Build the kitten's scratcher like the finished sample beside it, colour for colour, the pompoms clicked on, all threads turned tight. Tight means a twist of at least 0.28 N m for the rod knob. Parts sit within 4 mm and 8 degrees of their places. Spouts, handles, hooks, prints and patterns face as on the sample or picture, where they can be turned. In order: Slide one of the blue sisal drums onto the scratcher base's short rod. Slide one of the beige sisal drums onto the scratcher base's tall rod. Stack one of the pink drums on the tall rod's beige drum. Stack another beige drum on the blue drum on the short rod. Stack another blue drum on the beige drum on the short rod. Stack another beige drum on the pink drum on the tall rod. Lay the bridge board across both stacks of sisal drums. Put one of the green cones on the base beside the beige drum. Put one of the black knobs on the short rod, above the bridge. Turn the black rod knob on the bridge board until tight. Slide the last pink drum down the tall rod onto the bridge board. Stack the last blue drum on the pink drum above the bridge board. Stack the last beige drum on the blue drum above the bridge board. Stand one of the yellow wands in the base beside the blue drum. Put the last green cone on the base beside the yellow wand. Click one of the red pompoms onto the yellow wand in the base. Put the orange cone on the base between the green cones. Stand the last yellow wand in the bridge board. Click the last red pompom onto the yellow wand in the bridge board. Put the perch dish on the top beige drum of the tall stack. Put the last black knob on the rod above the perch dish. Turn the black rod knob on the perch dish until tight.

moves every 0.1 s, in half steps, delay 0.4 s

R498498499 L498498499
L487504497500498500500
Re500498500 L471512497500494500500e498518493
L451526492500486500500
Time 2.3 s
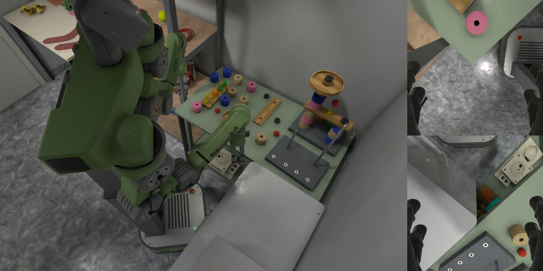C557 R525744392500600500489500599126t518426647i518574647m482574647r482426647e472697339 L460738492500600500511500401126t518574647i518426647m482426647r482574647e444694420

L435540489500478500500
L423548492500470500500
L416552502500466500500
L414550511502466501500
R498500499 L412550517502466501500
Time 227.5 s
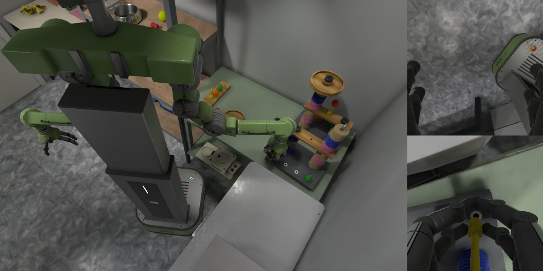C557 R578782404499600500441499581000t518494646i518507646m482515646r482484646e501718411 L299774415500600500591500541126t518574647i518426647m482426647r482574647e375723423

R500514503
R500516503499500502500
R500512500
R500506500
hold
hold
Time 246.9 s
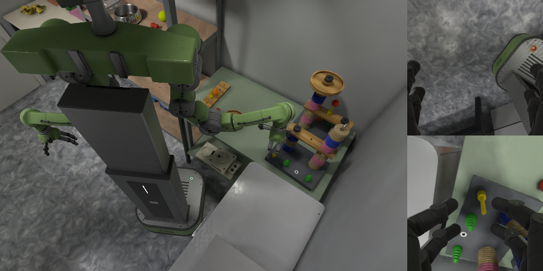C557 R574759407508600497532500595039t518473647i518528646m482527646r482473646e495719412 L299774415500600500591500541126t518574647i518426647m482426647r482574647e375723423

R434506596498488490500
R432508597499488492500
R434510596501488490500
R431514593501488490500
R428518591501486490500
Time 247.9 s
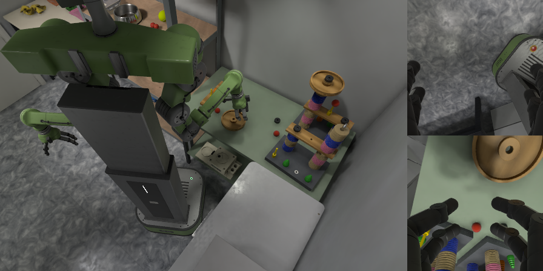C557 R539759455528596496512501599039t518473647i518528646m482527646r482473646e470723406 L299774415500600500591500541126t518574647i518426647m482426647r482574647e375723423

R438550584502486489500
R449562575502486489500
R459570560502486489500
R473566538502488491500
R487554518502490494500
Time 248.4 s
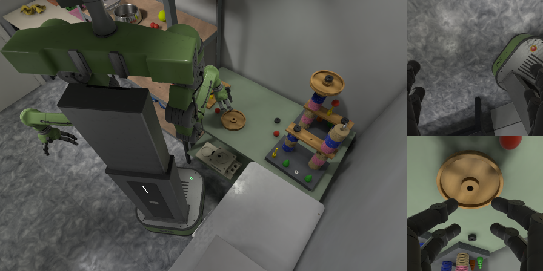C557 R520767477539592499500501600039t518473647i518528646m482527646r482473646e474725405 L299774415500600500591500541126t518574647i518426647m482426647r482574647e375723423

R496532505
hold
hold
hold
hold
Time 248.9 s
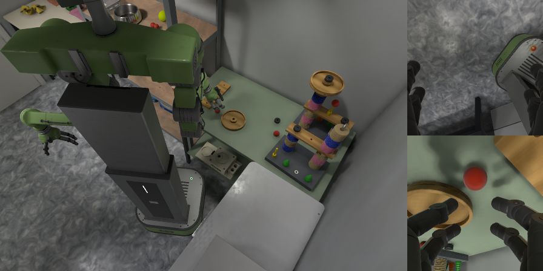C557 R512781490547588503490501600039t518473647i518528646m482527646r482473646e476727410 L299774416500600500591500541126t518574647i518426647m482426647r482574647e375723423

hold
R503500500
hold
R501500498
hold
R501500498
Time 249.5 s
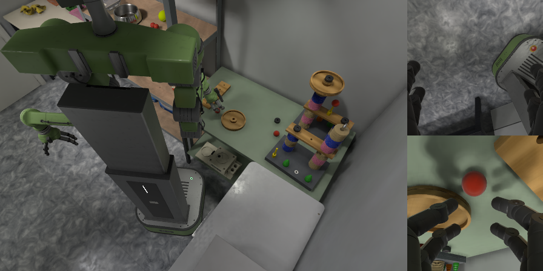C557 R511784490548588505489501599039t518473647i518528646m482527646r482473646e476727410 L299774416500600500591500541126t518574647i518426647m482426647r482574647e375723423

R501502498
R500516497
R500528497
R498534499
R500530500
R500520500
R501508498
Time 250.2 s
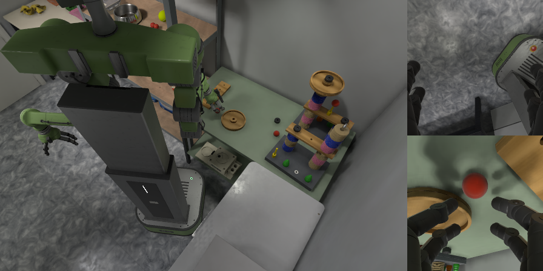C557 R512786489548588505489501599039t518473647i518528646m482527646r482473646e476727410 L299774415500600500591500541126t518574647i518426647m482426647r482574647e375723423

hold
hold
R501500498t500505500i500495500m500495500r500505500
Rt500511500i500489500m500489500r500511500
R501502498t500504499i500494499m500494499r500506499
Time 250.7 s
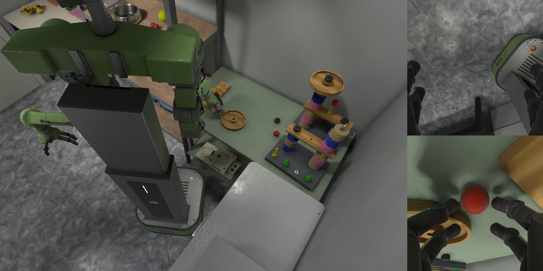C557 R511791490548588505489501599039t518473647i518528646m482527646r482473646e476727410 L299774416500600500591500541126t518574647i518426647m482426647r482574647e375723423

Rt500514495i500479492m500480492r500520492
Rt500525488i500463481m500467482r500533482
Rt500532483i500456474m500463477r500537477
R500496500i500458475m500476485r500524485
R504476498t500532484i500457474m500474484r500526484
R511454493t500529485
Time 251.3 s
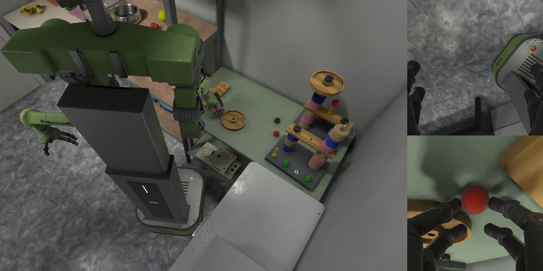C557 R511791489548588505489500599028t518478646i518522646m482516644r482484644e476727410 L299774415500600500591500541126t518574647i518426647m482426647r482574647e375723423

R531440479t500527487i500456473
R552436463t500524488i500456472
R569436451501500498500t500523489i500458475m500476485r500524485
R574436445501498498500t500522489i500460476m500477486r500523486
R576440439498496499500t500521491i500462478m500479488r500521488
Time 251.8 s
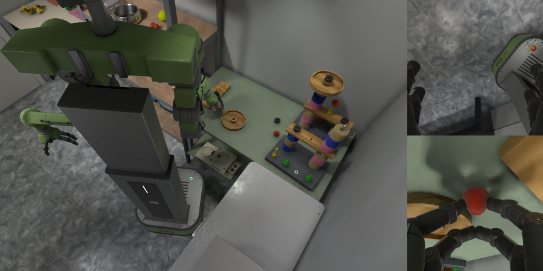C557 R512787489548588505489500599018t518486644i518520646m482505640r482495640e476727409 L299774416500600500591500541126t518574647i518426647m482426647r482574647e375723423

R577442437498496499500t500520491i500463479m500480488r500520488
R576444436498496499500t500519491m500481489r500519489
R574446435500496497500i500465481m500482490r500518490
R574450432498494499500t500518492
R575450427m500483491r500517491
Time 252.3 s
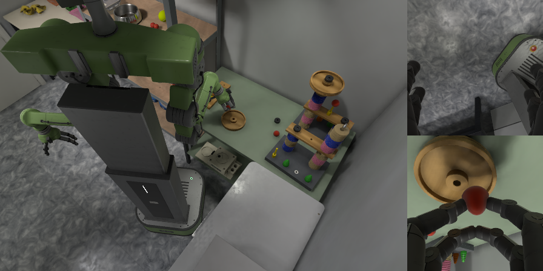C557 R529771477547588507487500599018t518485644i518519646m482505641r482495641e472725401 L299774415500600500591500541126t518574647i518426647m482426647r482574647e375723423

R574452426498496499500i500466482
R572454425500496497500m500484491r500516491
R570458421498496499500t500517492i500467482
R570460418498496499500t500517493i500467483m500484492
R567464415498496499500
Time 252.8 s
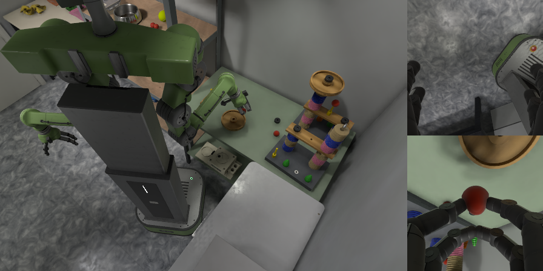C557 R547757460547588509482500598019t518484645i518519646m482505641r482495641e466724402 L299774415500600500591500541126t518574647i518426647m482426647r482574647e375723423

R566468414500496500500
R564476410500496500500t500517493i500468483m500485492r500515492
R562482406498496499500t500516493i500470484m500486492r500514493
R558496405498496499500i500470485m500487493r500513493
R551512407498496499500t500515494i500471486r500512494
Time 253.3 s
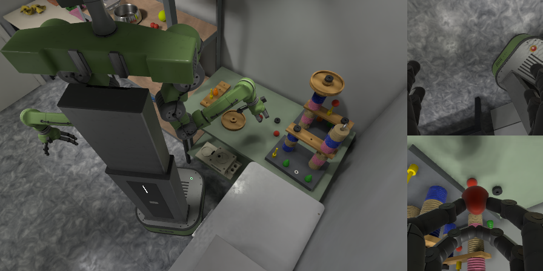C557 R565746440547588511478500598019t518484645i518519646m482505641r482495641e470723411 L299774415500600500591500541126t518574647i518426647m482426647r482574647e374723423

R539540420497496500500m500488494
R527562441497496500500
R515564468
R505552488i500473486m500489494r500511494
R498530499t500515494i500473487
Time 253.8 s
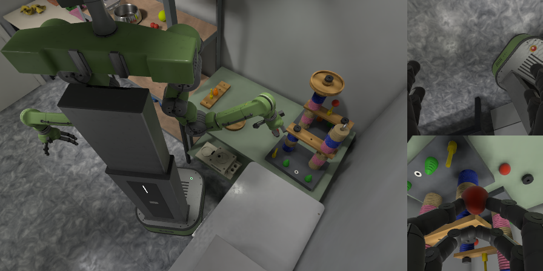C557 R581744416546588513474499596020t518483645i518519646m482505641r482495641e483722412 L299774415500600500591500541126t518574647i518426647m482426647r482574647e374723423

R496512502500500500500
R499500502m500490495r500511495
Re494492500
hold
hold
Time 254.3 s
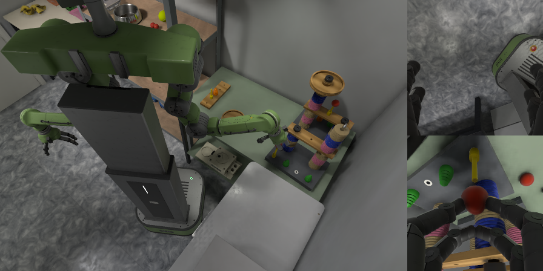C557 R584757408546588513472500596020t518483646i518519646m482505641r482495641e483724412 L299774415500600500591500541126t518574647i518426647m482426647r482574647e375723423

R500510500t500514495i500474488r500510495
R500522500
R500526500
R500522500i500476489m500491496r500509496
R500516500t500514494i500477489m500492496r500508496
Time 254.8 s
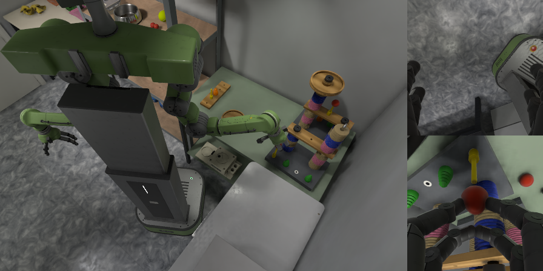C557 R584757408546588514472500596020t518483646i518519646m482505641r482494642e483723412 L299774415500600500591500541126t518574647i518426647m482426647r482574647e375723423

R500514500t500513495i500478490m500493497
R500512500r500507497
R500512500m500494497
R500512497t500512495i500479490r500506497
R500512497
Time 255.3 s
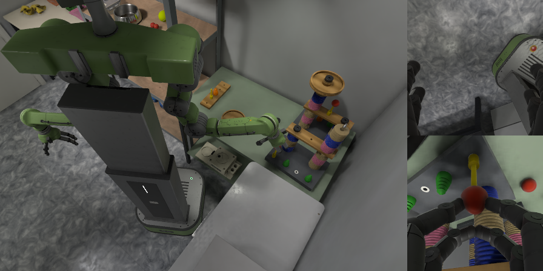C557 R584762408546588514472500596021t518482646i518518646m482506642r482494642e482724412 L299774415500600500591500541126t518574647i518426647m482426647r482574647e375723423

R500512500i500479491
R500514500t500514495i500478490m500492496r500508496
R498514499500500500500t500516493i500475488m500489494r500511494
Rt500517493i500474488
Rm500489494r500511494
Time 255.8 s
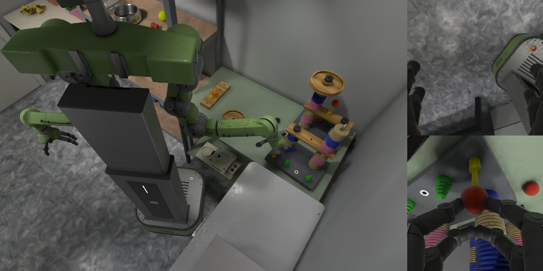C557 R584765408546588514472500596021t518481646i518518646m482506642r482494642e481724412 L299774415500600500591500541126t518574647i518426647m482426647r482574647e375723423

Rt500518493i500471486m500487493r500513493
R500512500m500486493r500514493
R499506502
R499502502
R500500500
hold
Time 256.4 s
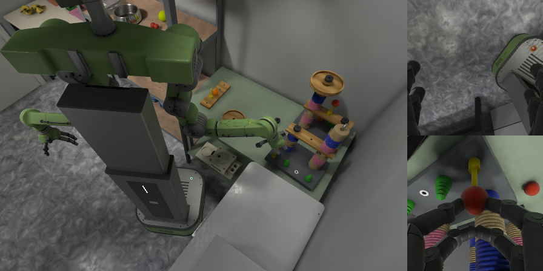C557 R584766407546587514472500596020t518482646i518518646m482506641r482495641e481725412 L299774415500600500591500541126t518574647i518426647m482426647r482574647e375723423

Rt501517493i500472486m500488493r500512493
Rt501511496i500480492m500495498r500505498
Rt500506498i500488496m500499500r500501500
R500502500t499502500i500496499r500501500
R500504500t499500500i500501500m500500499r500500499
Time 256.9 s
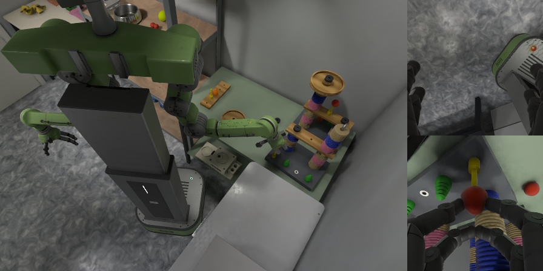C557 R584765407546588514472500596020t518482646i518518646m482505641r482495642e481725412 L299774415500600500591500541126t518574647i518426647m482426647r482574647e375723423

Rt500500499i500501500
Rt500499500i500501500m500501500r500499500
Rt500498500i500501500m500502500r500498500
Rt500494500i500505499m500508501r500492501
Rt501491500i500508500m500515503r500485503
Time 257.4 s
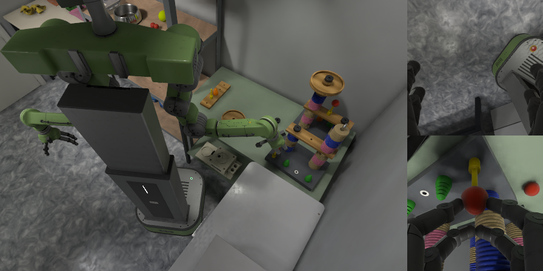C557 R584765407546588514472500596025t518480646i518521646m482507642r482493642e481725412 L299774415500600500591500541126t518574647i518426647m482426647r482574647e375723423

Rm500515504r500485504
Rt500498500i500502501m500511503r500489503
Rt500501501m500507502r500493502
hold
Rt500501500
hold
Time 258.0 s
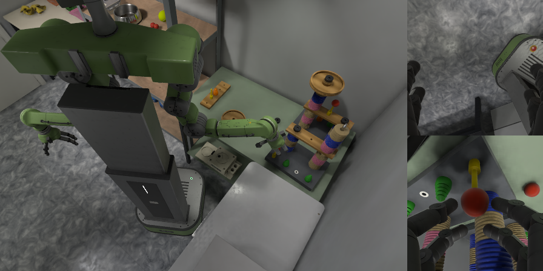C557 R584766407546588514472500596041t518471646i518528646m482520645r482480645e481725412 L299774415500600500591500541126t518574647i518426647m482426647r482574647e375723423

hold
R491484498t500501500i500499500m500499500r500501500
R483468498
R471454509499496502500t500501500i500499500
R462458528499492504500
R459474560496486507500
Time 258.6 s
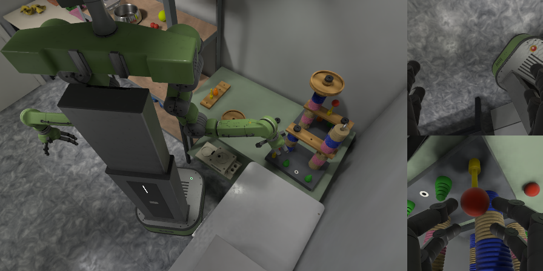C557 R584766407546588514472500596039t518472646i518528647m482527647r482473647e481725412 L299774415500600500591500541126t518574647i518426647m482426647r482574647e375723423

R458498586497484510500
R458512598497482510500
R460516600497480510500
R457516600497480510500
R455516599497480510500
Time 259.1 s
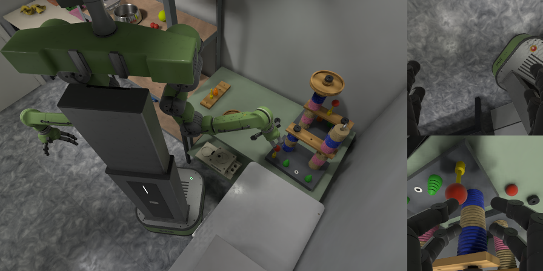C557 R576757415542589515465501594037t518473647i518527647m482526647r482474647e477723413 L299774415500600500591500541126t518574647i518426647m482426647r482574647e375723423

R454516597497480510500
R454516597497480510500
R454514597497480510500r500499500
R452516596495480512500
R451516595494480510500
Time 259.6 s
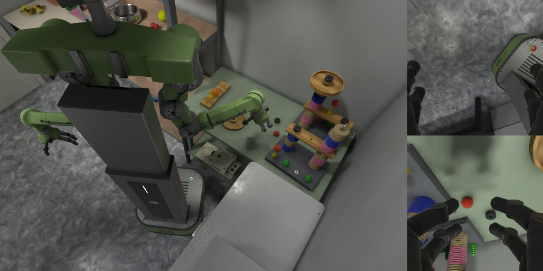C557 R565761438533593517452501588037t518473647i518527647m482526647r482474647e472723412 L299774415500600500591500541126t518574647i518426647m482426647r482574647e375723423

R449514593495480509500
R446514594495480509500
R446512594495480509500
R443512594493480508500
R443512591493482508500
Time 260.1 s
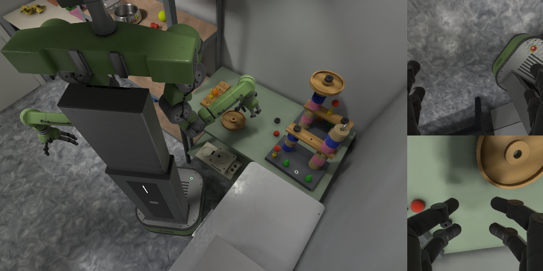C557 R551766466521597516436501577037t518473647i518527647m482526647r482473647e476723413 L299774415500600500591500541126t518574647i518426647m482426647r482574647e375723423

R440514591492482509500
R442514590492480509500
R440512588493480508500
R437512589493480508500
R436512587493480508500
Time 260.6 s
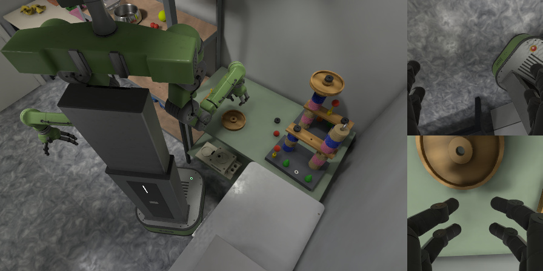C557 R536769489512599512424501565037t518473647i518527647m482526647r482473647e483723420 L299774415500600500591500541126t518574647i518426647m482426647r482574647e375723423

R437514586492482506500
R438516581492482506500
R443518573493484505500
R456518554496486505500
R470520535497490503500
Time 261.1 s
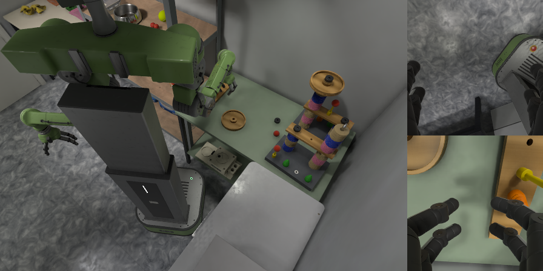C557 R520773512504600505414501551037t518473647i518527647m482526647r482473647e487720436 L299774416500600500591500541126t518574647i518426647m482426647r482574647e375723423

R487512515
hold
R501498498502500501500
hold
R501502498
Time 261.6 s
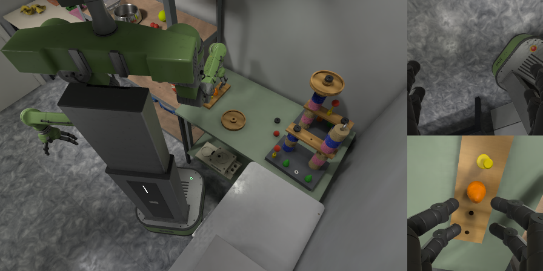C557 R508778527501600499408501540037t518473647i518527647m482526647r482473647e487715452 L299774416500600500591500541126t518574647i518426647m482426647r482574647e375723423

R503512497
R504526498
R504538498
R501542498
R500538497
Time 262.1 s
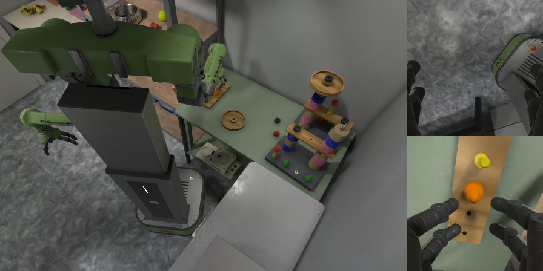C557 R508778527500600500408500540037t518473647i518527647m482526647r482473647e487715453 L299774416500600500591500541126t518574647i518426647m482426647r482574647e374723423

R500528497
R500516497
hold
hold
hold
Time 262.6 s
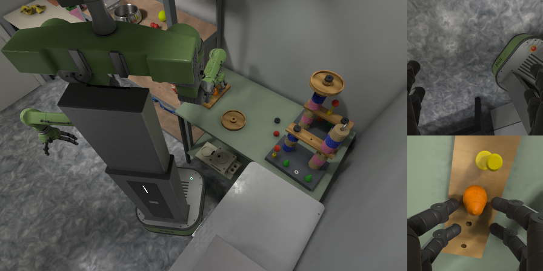C557 R508788527500600500408500540037t518473647i518527647m482526647r482473647e488715454 L299774416500600500591500541126t518574647i518426647m482426647r482574647e374723423

hold
R501500498t500503500i500497500m500497500r500503500
R501502498t500508500i500491500m500492500r500508500
R501502498t500512500i500488500m500488500r500512500
R501502498t500506500i500494500m500495500r500506500
Rt500506497i500490496m500492497r500508497
Rt500512494i500479490m500485492r500515492
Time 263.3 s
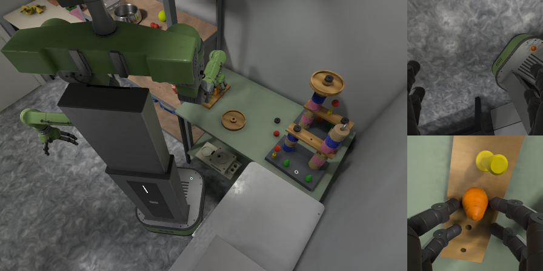C557 R508789527500600500408500540034t518475647i518525647m482524647r482475647e488715454 L299774416500600500591500541126t518574647i518426647m482426647r482574647e375723423

Rt500517492i500473487m500480489r500520489
Ri500475489m500486493r500514493
R500496497t500520493i500473489m500489496r500511496
R500476497
R502452494
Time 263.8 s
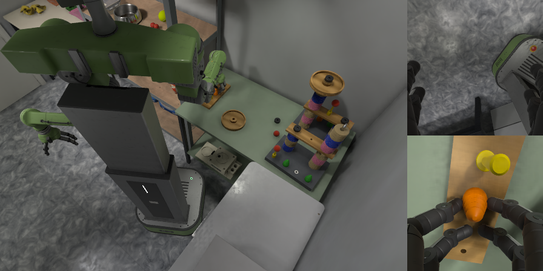C557 R508790527500600500408500540025t518480646i518520646m482507642r482492642e488715454 L299774416500600500591500541126t518574647i518426647m482426647r482574647e375723423

R514432480501496498500
R526422464503492497500
R541422449502488494500
R553430438501488493500
R559448424500492494500
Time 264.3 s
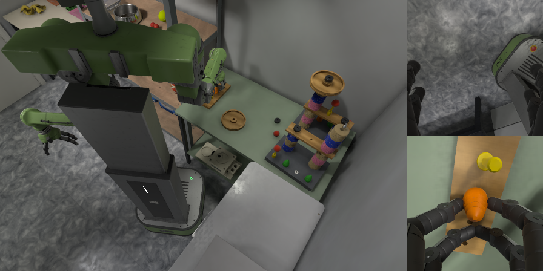C557 R509784527500600500408500540024t518481647i518521646m482505642r482494642e488715453 L299774416500600500591500541126t518574647i518426647m482426647r482574647e375723423

R560464414
R559476406497502500500
R558480402497504500500
R553482401496506502500
R550482398496506502500
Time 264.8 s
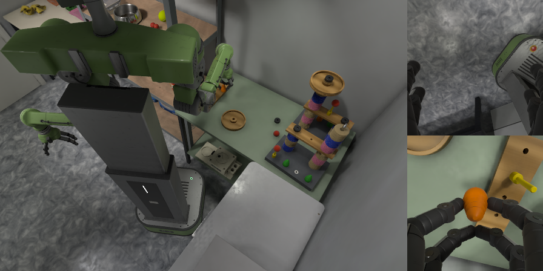C557 R520767512505600503405504532024t518481647i518521646m482505642r482494642e488717441 L299774416500600500591500541126t518574647i518426647m482426647r482574647e375723423

R550482398
R550482398497504500500
R550484398496504502500
R549486397496504502500
R550488398497504503500
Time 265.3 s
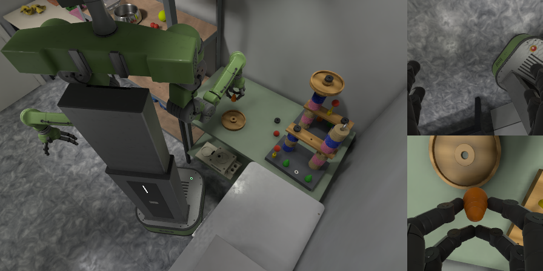C557 R534762487504600502407503536024t518481647i518521646m482505642r482494642e487718428 L299774416500600500591500541126t518574647i518426647m482426647r482574647e375723423

R550490398
R552490397
R552492397497502500500
R549492397
R549494397497502500500
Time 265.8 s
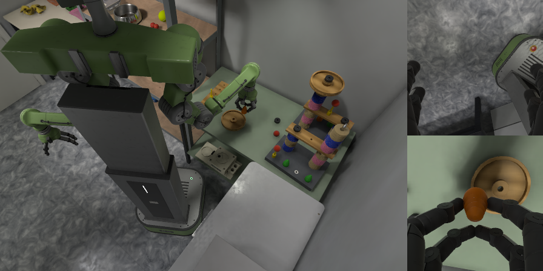C557 R547758462502600501408501539024t518481647i518521646m482505642r482494642e485717419 L299774415500600500591500541126t518574647i518426647m482426647r482574647e375723423

R550492398
R553494398497502500500
R556492401
R558492402
R561490404497502500500
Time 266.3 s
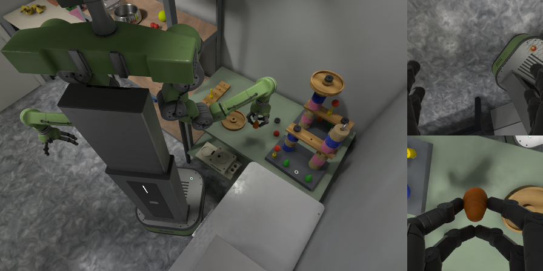C557 R559756436501600500408501540024t518481647i518521646m482505642r482494642e487714416 L299774415500600500591500541126t518574647i518426647m482426647r482574647e375723423

R564492407
R568496411
R571500414497502497500
R575512419
R577528429
